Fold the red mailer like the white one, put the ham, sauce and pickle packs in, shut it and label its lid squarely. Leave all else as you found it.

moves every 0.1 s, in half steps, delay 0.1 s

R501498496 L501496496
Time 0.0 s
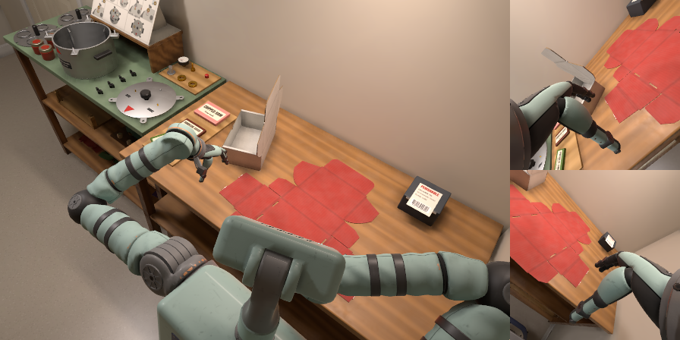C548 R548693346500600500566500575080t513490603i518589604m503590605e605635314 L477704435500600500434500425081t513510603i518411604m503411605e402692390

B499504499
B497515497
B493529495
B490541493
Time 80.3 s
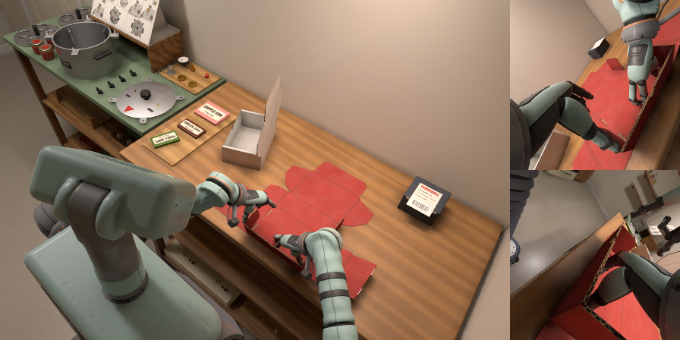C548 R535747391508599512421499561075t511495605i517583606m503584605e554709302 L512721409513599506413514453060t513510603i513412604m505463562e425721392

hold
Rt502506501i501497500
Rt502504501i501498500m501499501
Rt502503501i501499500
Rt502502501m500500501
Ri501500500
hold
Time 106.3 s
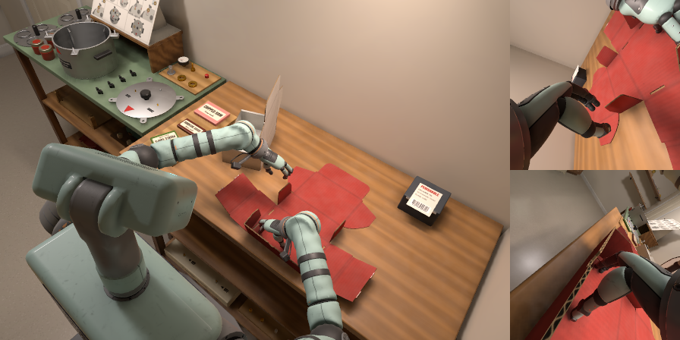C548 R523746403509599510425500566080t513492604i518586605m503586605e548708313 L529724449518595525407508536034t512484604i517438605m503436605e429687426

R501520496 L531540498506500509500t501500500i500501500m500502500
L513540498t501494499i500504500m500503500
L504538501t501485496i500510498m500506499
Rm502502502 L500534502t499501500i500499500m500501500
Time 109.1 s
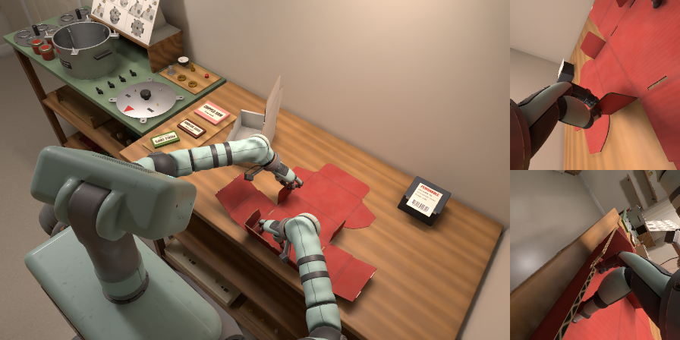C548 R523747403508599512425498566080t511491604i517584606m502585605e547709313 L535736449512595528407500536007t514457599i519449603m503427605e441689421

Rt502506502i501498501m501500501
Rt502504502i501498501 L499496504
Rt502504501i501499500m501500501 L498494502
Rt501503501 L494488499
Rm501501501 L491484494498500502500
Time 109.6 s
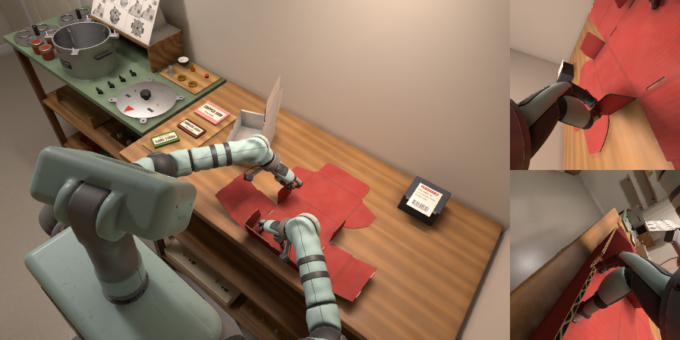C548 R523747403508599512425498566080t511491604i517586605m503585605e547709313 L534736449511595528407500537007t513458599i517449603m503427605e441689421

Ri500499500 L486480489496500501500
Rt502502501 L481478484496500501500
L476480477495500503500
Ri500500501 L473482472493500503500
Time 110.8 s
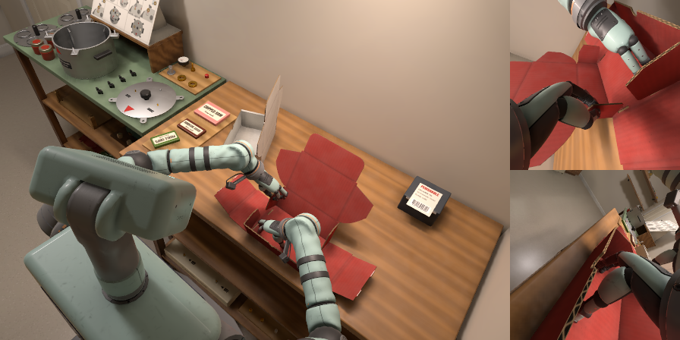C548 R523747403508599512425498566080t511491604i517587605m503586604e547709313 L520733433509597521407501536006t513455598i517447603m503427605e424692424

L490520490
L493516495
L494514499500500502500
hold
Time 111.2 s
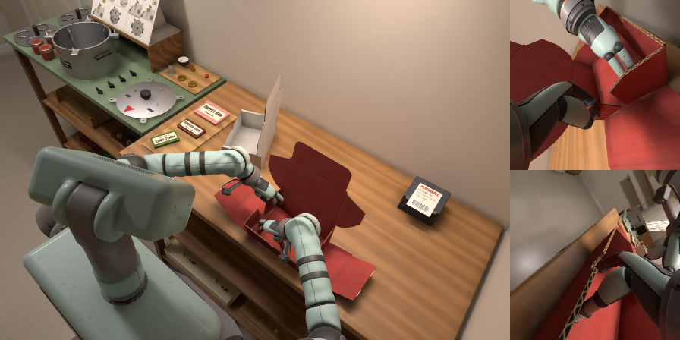C548 R523747403508599512425498566080t510491604i517587605m503586604e547709313 L518736430509597521407501536006t514455598i517447603m503427605e421694423

L500510502
hold
L500508502
hold
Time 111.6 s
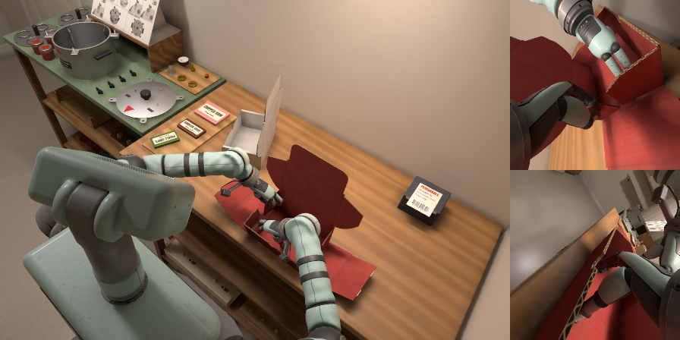C548 R523747403508599512425498566080t510491604i517587605m503586604e547709313 L518736430509597521407501536006t514455598i517447603m503427605e421694423

hold
hold
R502490498t502499500i501502500m501503500
R504460499t500490496i501511495m501512496e511486506
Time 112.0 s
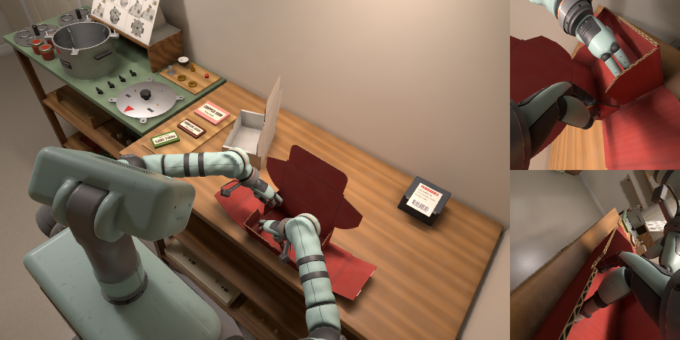C548 R523746403509599511425499566080t511492604i517587605m503587605e547708313 L518737430509597521407501536006t514455598i517447603m503427605e421694423

R502424500t501480488i500517490m500517491e520476512
R503406496498502502500t501480487i500521486m500518489e528468512
R510414490499512518500t501487489i500516487m500512491
R520434483499524535500t503493494i500507494m500508494
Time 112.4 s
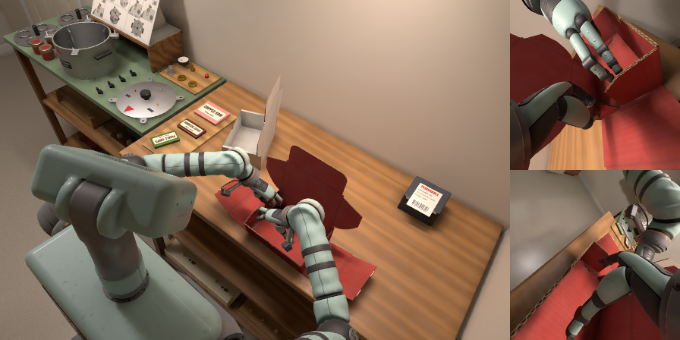C548 R524728402504599510428496569080t512471592i517607595m503606594e553703314 L518737430509597521407501536006t514455598i517447603m503427605e421694423

R525460478498530542500t501497497i500504495
R527480477499532547500i500502497
R527492477499532549500m500501499
R527496477499532547500t498500499
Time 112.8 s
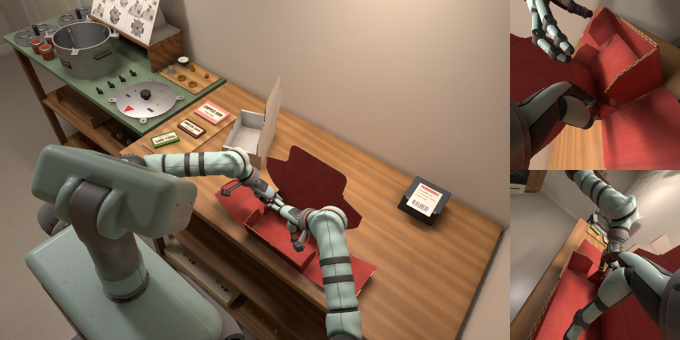C548 R529722398472595511452476584080t513469589i517610590m503610591e555706305 L518737430509597521407501536006t514455598i517447603m503427605e421694423

R527498477499532547500t499500500
R525500476499532547500
R525500476499532547500
R523498476499532547500
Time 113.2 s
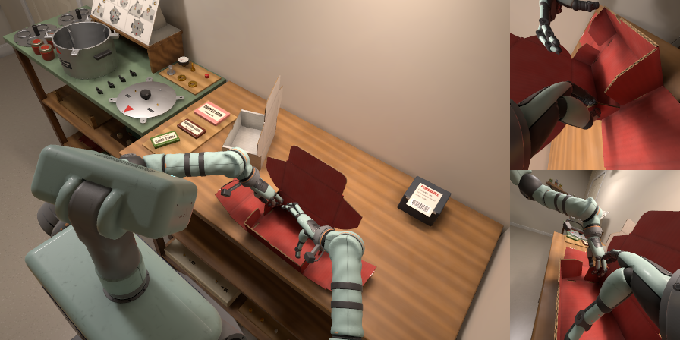C548 R533722394447582520481466592080t512469589i517610590m503610591e553711296 L518737430509597521407501536006t514455598i517447603m503427605e421694423

R523500476499532547500e464532456
R523500476499532545500
R521500478499532545500
R521500478499532547500
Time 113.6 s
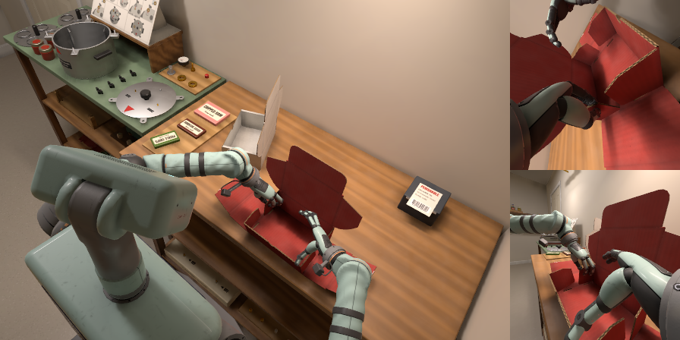C548 R538721389428560535517466593080t512469589i517610590m503610591e546718286 L518737430509597521407501536006t514455598i517447603m503427605e421694423

R521502476499532547500
R519508475499532545500
R516522481501528539500
R514534489500522531500
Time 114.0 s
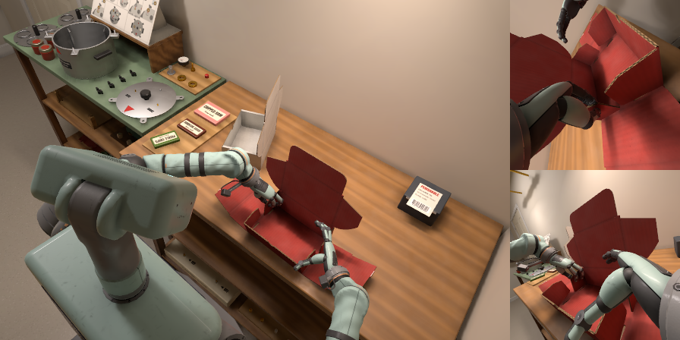C548 R543723384423531555551480583080t512469589i517610590m503610591e534724275 L518737430509597521407501536006t514455598i517447603m503427605e421694423

R511538498499510516500
R507536505
R509528514500500500500
R513518517
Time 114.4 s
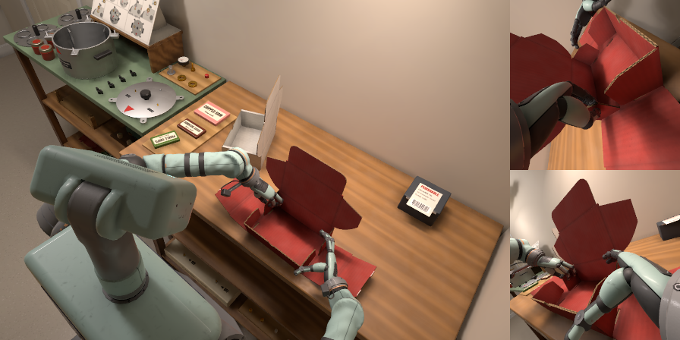C548 R546731385423525559557484581080t512469589i517610590m503610591e531725277 L518737430509597521407501536006t514455598i517447603m503427605e421694423

R508518512
R501522504
R500516500
hold
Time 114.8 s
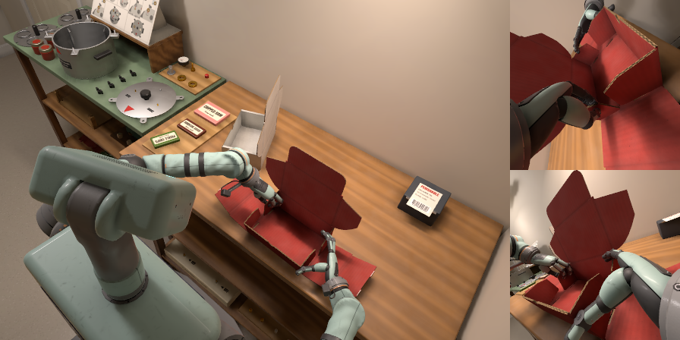C548 R547734386423525559556482581080t513469589i519610590m510611590e530725280 L517737430509597521407501536006t514455598i517447603m503427605e421694423

Ri499500500m492500501
Rt500500499m491500501
Rt494503502m493500501
Rt492505504m495499501
Rt494504504
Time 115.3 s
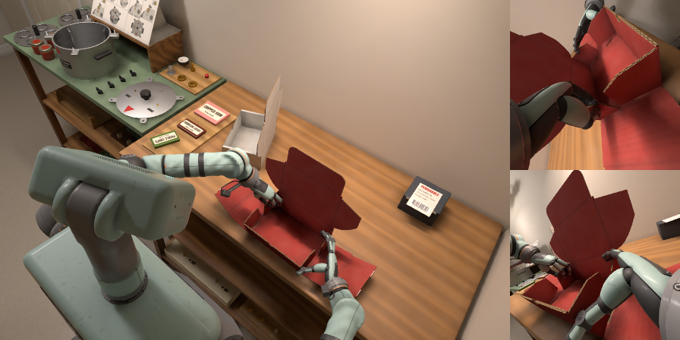C548 R547734386424526559556482581080t508471591i519610590m510612590e530725280 L517737430509597521407501536006t514455598i517447603m503427605e421694423

hold
Rt500500501m495500500
hold
Rt501499499m496500500
Rt499502501
Rt497503502
hold
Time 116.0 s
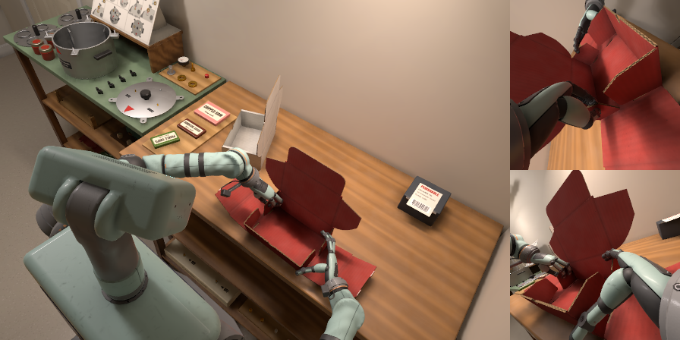C548 R547734386424526559556482581080t506473593i520610590m511611590e530725280 L517737430509597521407501536006t514455598i517447603m503427605e421694423

Rt498501501
Rt501500500m496500501
hold
Rt494503501
Rt495506503
hold
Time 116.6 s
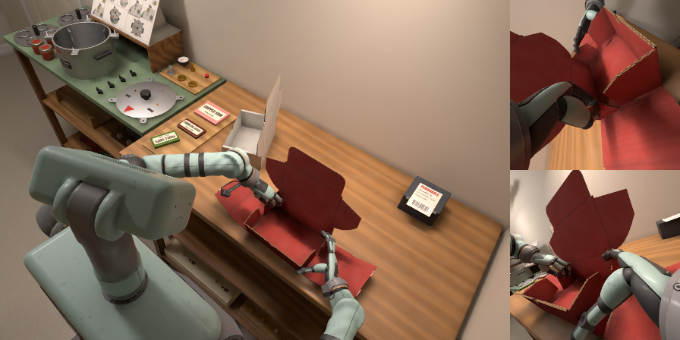C548 R547734386424526559556482581080t504474594i520610590m511612590e530725280 L517737430509597521407501536006t514455598i517447603m503427605e421694423

Rt501501501m497500500
Rt502500500
Rt503499500
Rt502499500m496501500
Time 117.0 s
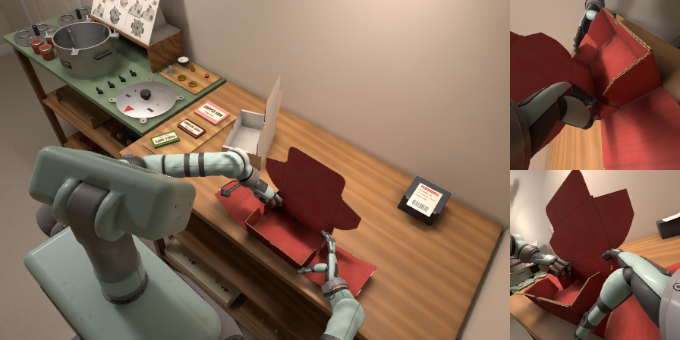C548 R547734386423526559556482581080t503477596i520610590m512612590e530725280 L518737430509597521407501536006t514455598i517447603m503427605e421694423

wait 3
Rt501506503
Rt502509505
hold
Rt501505502
